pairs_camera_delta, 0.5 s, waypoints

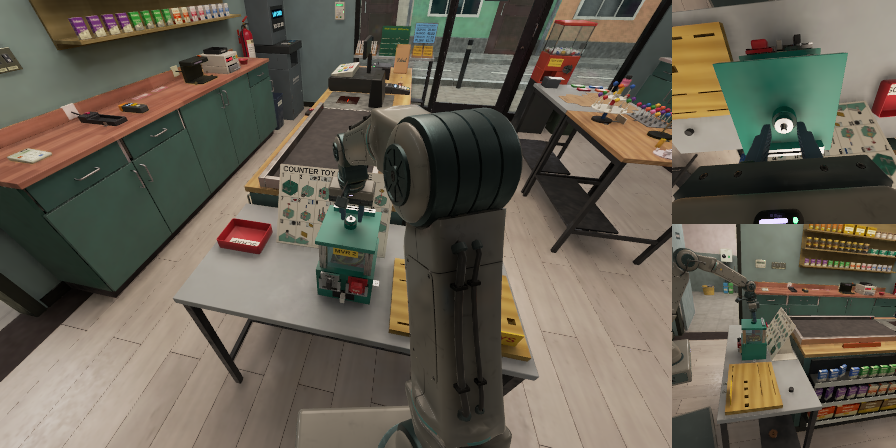R 44 -22 755, 4 62 78, -98 -15 16, 36. Base. Head -1 41. Camera 734, 0 -75 -66

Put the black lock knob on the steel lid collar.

position x=+48 y=-28 z=-13 rotation rx=-1.1 ry=-6.8 rz=-6.1 | base forward=+0 left=+0 turn_left=+0.0 | head pan=-0.1 tilt=+0.0
